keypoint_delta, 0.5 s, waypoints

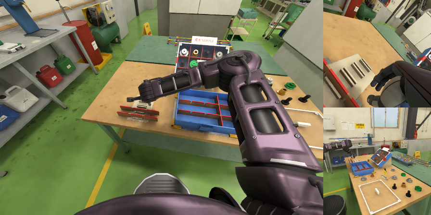R -63 437 379, -1 100 4, -4 -4 100, 15, tips 12 26 104, 20 53 106, 6 53 105, -8 34 55, -18 33 49. Base. Head 0 52. Camera 528, 0 79 62, 100 0 0

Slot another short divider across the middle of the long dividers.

R433525491494500494511501502t500500500i500500500m500500500r500500500l501500499 E500499
